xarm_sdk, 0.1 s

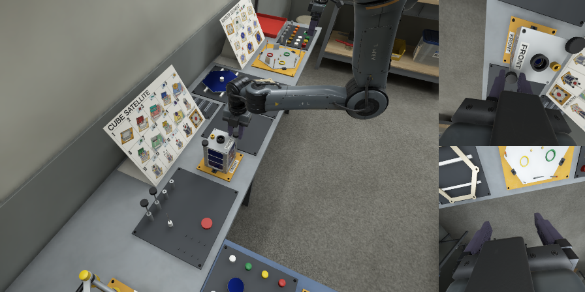R 170 -440 278, 0 0 -100, 0 -100 0, 94. L 279 269 151, 0 0 -100, 100 5 0, 30. Base. Camera 55 901 862, 27 -59 -76, -91 -42 0
right.set_servo_cartesian([170.1, -440.4, 277.9, -180.0, 0.0, 0.1])
right.set_gripper_position(850)
left.set_servo_cartesian([278.8, 268.6, 150.9, 180.0, 0.2, 92.9])
left.set_gripper_position(267)
base.move(0.0, 0.0, 0.0)

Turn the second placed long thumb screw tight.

left.set_servo_cartesian([279.0, 268.6, 151.0, 180.0, 0.2, 117.9])
base.move(0.0, 0.1, 0.0)
